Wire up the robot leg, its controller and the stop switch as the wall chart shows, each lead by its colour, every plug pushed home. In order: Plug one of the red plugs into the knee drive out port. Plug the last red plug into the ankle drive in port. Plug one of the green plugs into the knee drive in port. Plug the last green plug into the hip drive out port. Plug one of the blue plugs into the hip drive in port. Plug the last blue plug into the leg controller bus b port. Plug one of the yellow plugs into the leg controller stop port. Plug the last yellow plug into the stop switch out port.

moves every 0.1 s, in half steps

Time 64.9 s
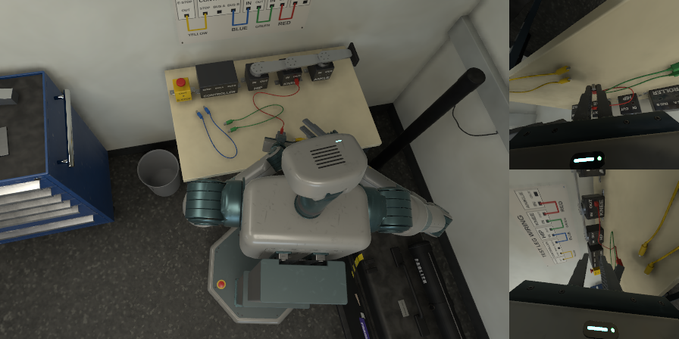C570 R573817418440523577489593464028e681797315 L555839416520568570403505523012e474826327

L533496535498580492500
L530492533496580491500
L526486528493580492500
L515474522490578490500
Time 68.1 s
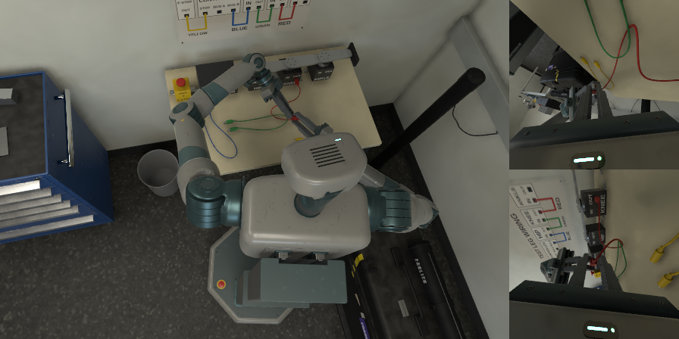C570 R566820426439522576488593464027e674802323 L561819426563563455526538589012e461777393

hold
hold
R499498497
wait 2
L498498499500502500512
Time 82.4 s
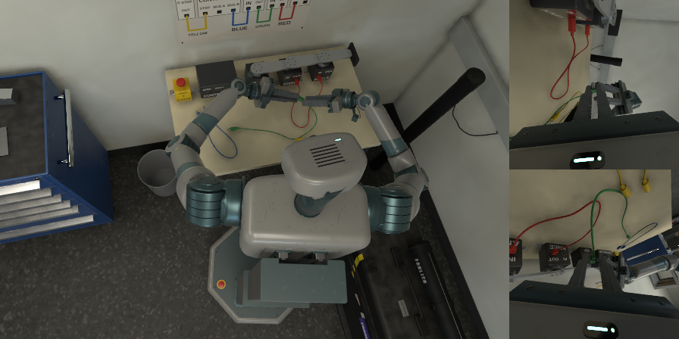C570 R576818445423557529445463425028e667795351 L569819448597525506522407530012e457799373

R472520509
hold
hold
hold
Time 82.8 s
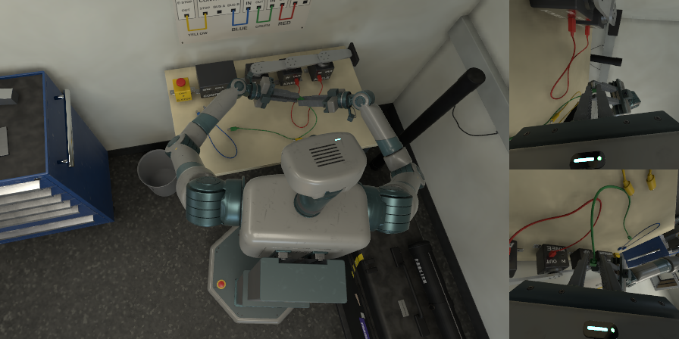C570 R573821446423557529445463425028e664797352 L569819448597525506522407530012e457799373

R498498499500500500472
hold
hold
hold
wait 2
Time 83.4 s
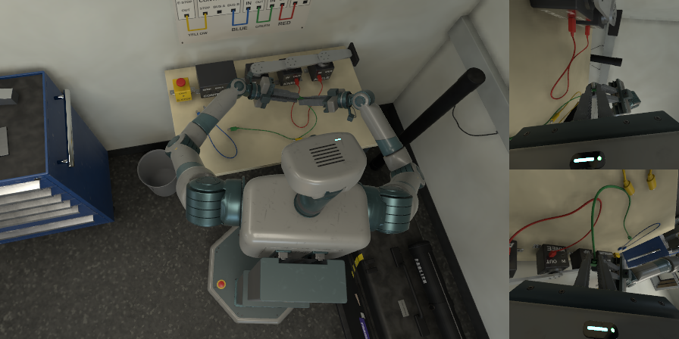C570 R573821446423557529445463425015e664797352 L569819448597525506522407530012e457799373

L499498497500500500512
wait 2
L499498497
L495496497
L484494496
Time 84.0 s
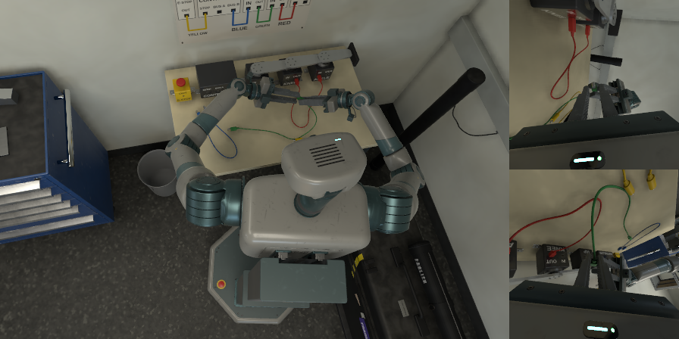C570 R573821446423557529445463425015e664797352 L569819448597525506522407530024e457799373

L462490495499498502500e470490497
L436486492498496503500e446484490
L414484486491490509500e419478480
L400490478481482514500e399472471
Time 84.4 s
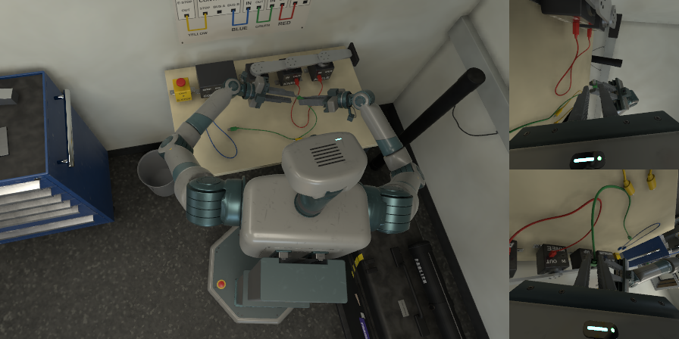C570 R573821446423557528445463425015e664796352 L561817447596527507523408532024e449797371

R497502501503502499500 L398498470469472519500e388462467
R497506505504508497500 L401506465459466523500e382450468
R493516517508518493500 L404510462453460522500e388442471
R488528530514532487500 L407514461449458522500
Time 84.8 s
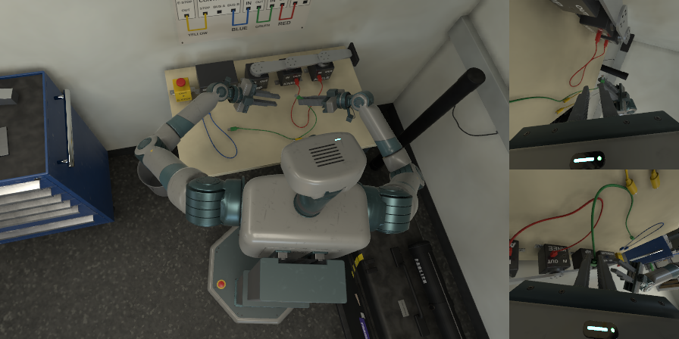C570 R572822447425557532442465427015e664797352 L545818442590540517526419553024e430790365

R483540543517546482500 L408514460445458520500
R480548553522556478500 L410516461445458517500
R477550558522562473500e388580474 L410514461444458514500
R476552562521564471500e353586475 L410516461443458512500
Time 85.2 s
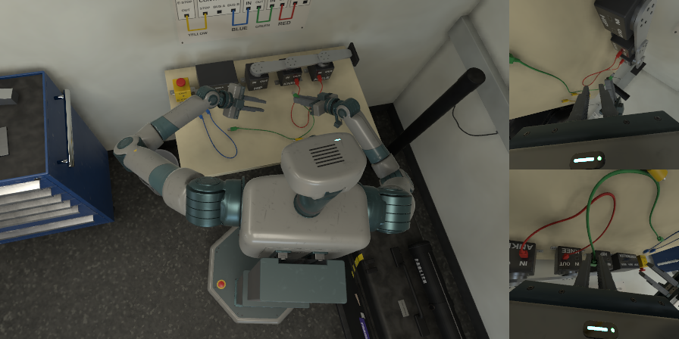C570 R569830455443561555422479442015e655806348 L531821436581555522517442579024e417782360

R478550563518564471500e333580482 L407516461442458509500
R482548565516560472500e332564493 L407516461442458504500
R484542562511550476500e353542505 L408520460442458502500
R485534556507534483500 L406524459445460499500
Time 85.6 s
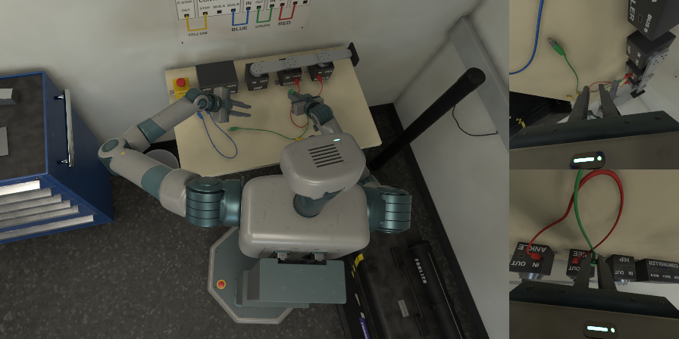C570 R566838465472562574405495468015e630816346 L516824430574564522498470595024e408775355

R488524546504520489500 L409530458449464497500
R492516535 L411540459459470495500
R497510521 L421542465468476496500
L441536471479484497500
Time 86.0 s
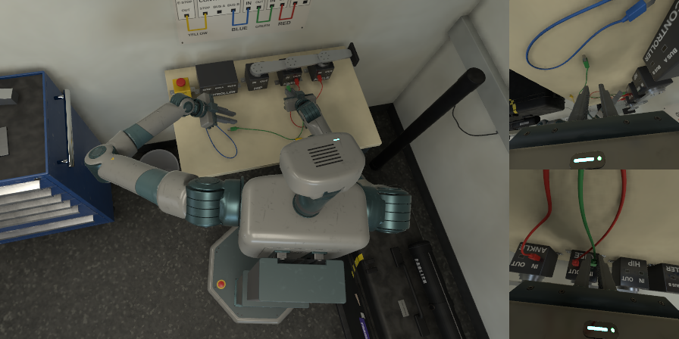C570 R564841471481561577403500476015e621817349 L503829425571567519482492598024e401771346

L462524481488490498500
L481512489
hold
hold
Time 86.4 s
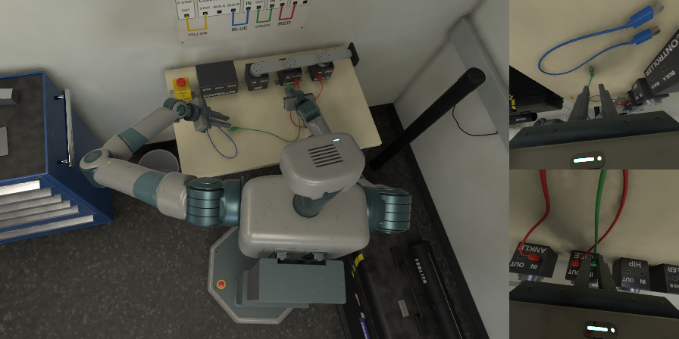C570 R564842472482561577403501476015e621817349 L497833422572568518476500597024e399771343

L501498498499500502500
hold
hold
hold
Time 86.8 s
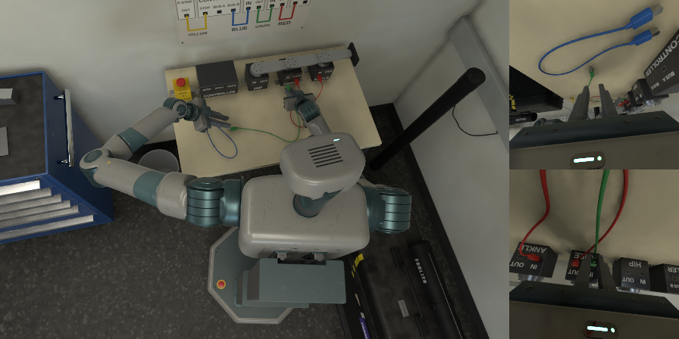C570 R564842472482561577403501476015e621817349 L497833422571568518476500597024e399771343

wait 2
L504498497
R504498497 L505498498
hold
L504498497
hold
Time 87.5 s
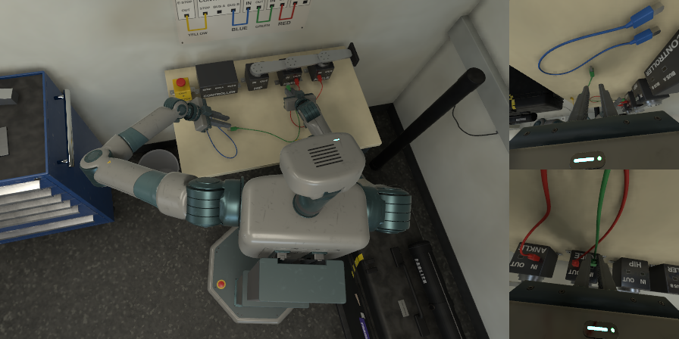C570 R564842472482561577403501476015e621817349 L497833422571568518476500597024e399771343

hold
R503496499
R504496505
R507494508
R505494512
R502496513
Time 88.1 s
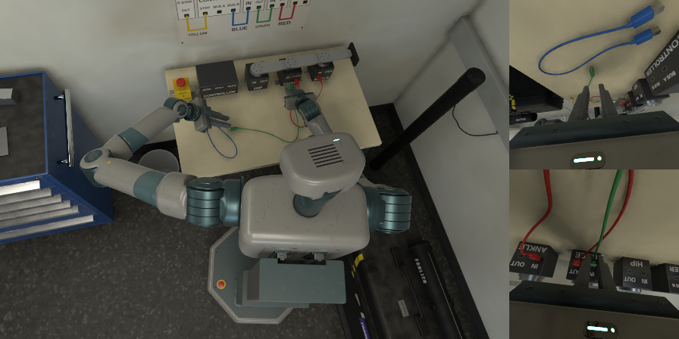C570 R564842474481561577403500476015e621816350 L497833422571568518476500597024e399771343

R499496513
R498498512
R498498512
R499498513
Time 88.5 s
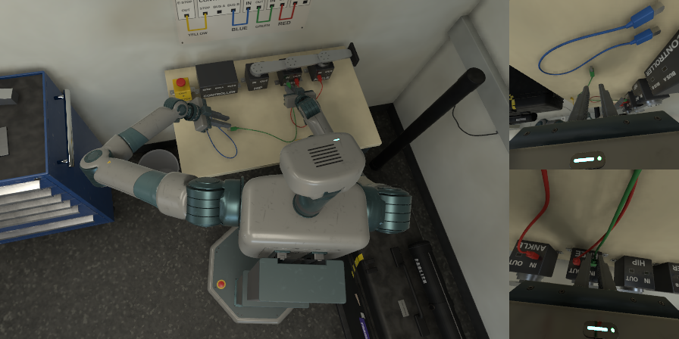C570 R564841476481561577403500476015e620815352 L497833422571568518476500597024e399771343

R499498513
R501498514
R500498516
R499498518
